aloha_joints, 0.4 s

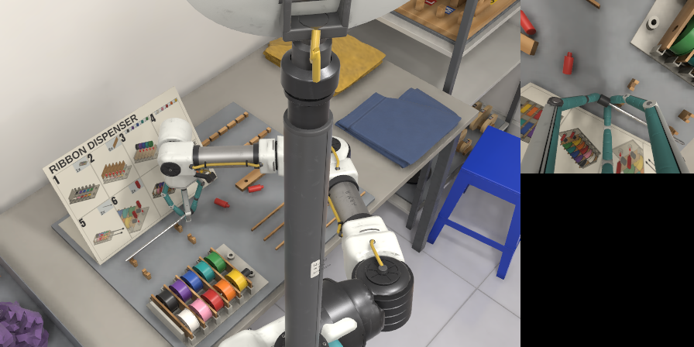R joints 83 24 -88 84 81 -87 -47, 664 -77 54, 0 0 -100, -28 96 0, 18, tips 0 -23 200, 10 6 200, -10 6 200. Torso joints 328. Base. Camera -385 282 1449, 58 -32 -75, -49 -87 0
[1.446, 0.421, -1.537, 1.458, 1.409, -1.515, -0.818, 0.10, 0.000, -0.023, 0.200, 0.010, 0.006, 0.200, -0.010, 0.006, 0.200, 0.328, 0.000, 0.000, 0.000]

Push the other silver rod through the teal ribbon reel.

[1.466, 0.611, -1.531, 1.546, 1.442, -1.517, -0.911, 0.02, 0.000, -0.011, 0.197, 0.006, -0.003, 0.197, -0.006, -0.003, 0.198, 0.329, 0.000, 0.000, 0.000]
